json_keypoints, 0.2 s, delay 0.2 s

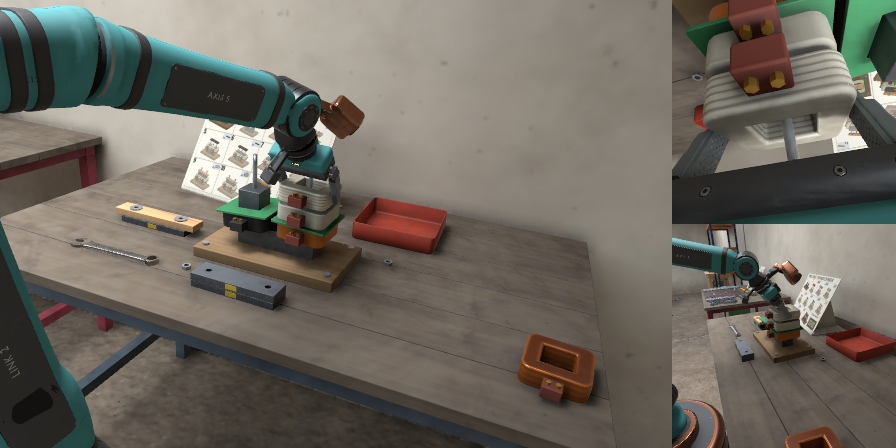R 611 4 171, 55 13 -82, -16 99 4, 104. Camera -224 -523 520, 81 44 -39, 51 -86 8
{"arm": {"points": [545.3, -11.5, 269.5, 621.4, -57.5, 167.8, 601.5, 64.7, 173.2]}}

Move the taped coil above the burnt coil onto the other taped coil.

{"arm": {"points": [544.7, -13.0, 262.4, 621.2, -60.6, 160.0, 600.4, 67.5, 167.3]}}
